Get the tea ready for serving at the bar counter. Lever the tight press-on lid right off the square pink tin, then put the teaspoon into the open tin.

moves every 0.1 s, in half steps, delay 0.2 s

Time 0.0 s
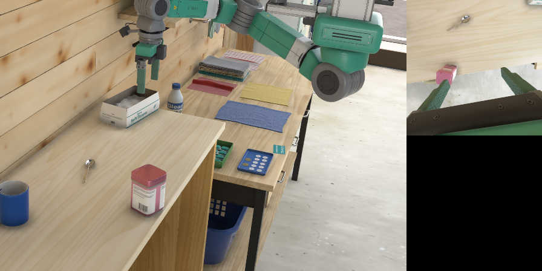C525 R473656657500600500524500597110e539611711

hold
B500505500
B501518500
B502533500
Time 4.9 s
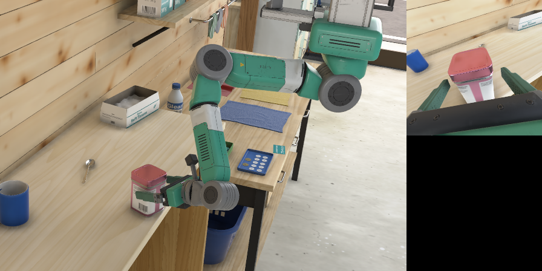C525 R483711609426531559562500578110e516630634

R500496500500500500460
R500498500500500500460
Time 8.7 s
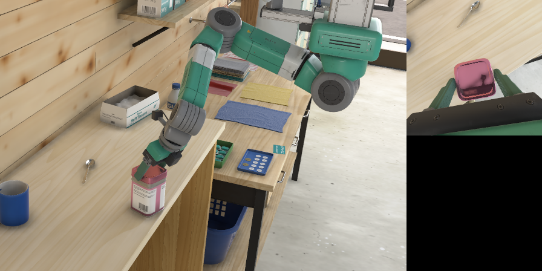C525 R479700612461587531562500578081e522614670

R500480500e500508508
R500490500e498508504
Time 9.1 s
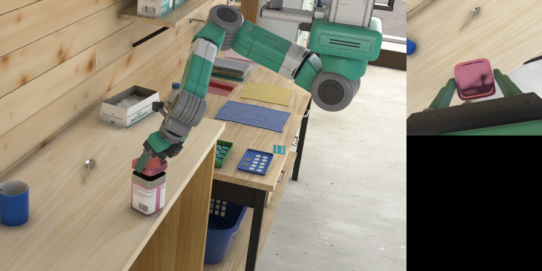C525 R480694612461587531562500578081e523613672

hold
R497500500
R487500501500502500500
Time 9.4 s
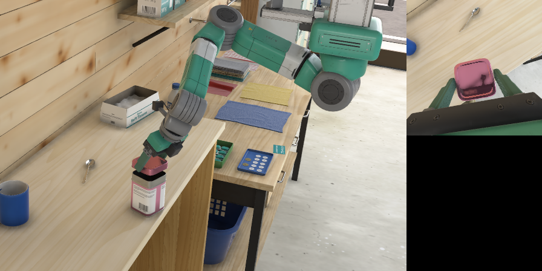C525 R480694612461587531562500578081e523613672

R473500503500506500500
R447498507500514500500
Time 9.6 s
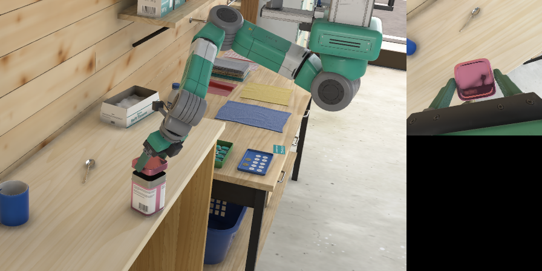C525 R479694612461587531562500578081e523613672

R424496512500520500500
R407498514501522501500
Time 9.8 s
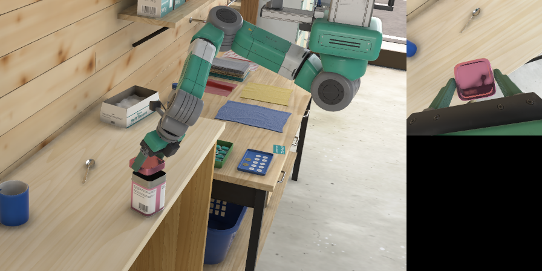C525 R477694612462587532564500577081e522614672

R400506515500524503500
R404528514500526503500
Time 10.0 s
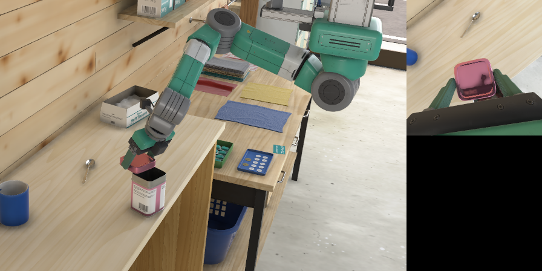C525 R469694613465587535569499572081e521615669

R416552511500526503500
R434576508500524503500
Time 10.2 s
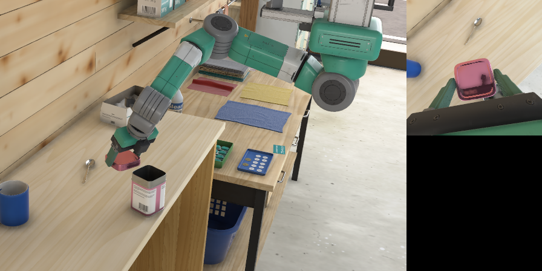C525 R458695615468587538576499565081e519619665

R452590506500522503500
R464592505500518503500
